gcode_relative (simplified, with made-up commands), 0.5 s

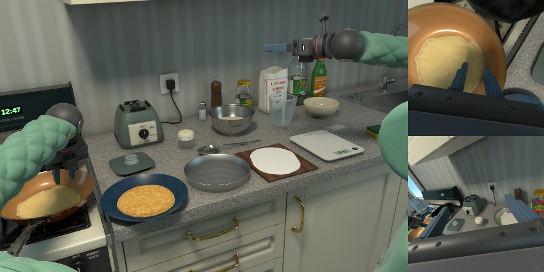R 662 -351 377, 97 21 -7, 21 -97 -10, 110. L 908 275 84, 43 0 -90, 0 -100 0, 32. Base. Camera -18 564 561, 69 -61 -39, -67 -74 -4

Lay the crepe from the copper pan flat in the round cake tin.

T2 G91 G1 X-0.4 Y4.3 Z-27.8
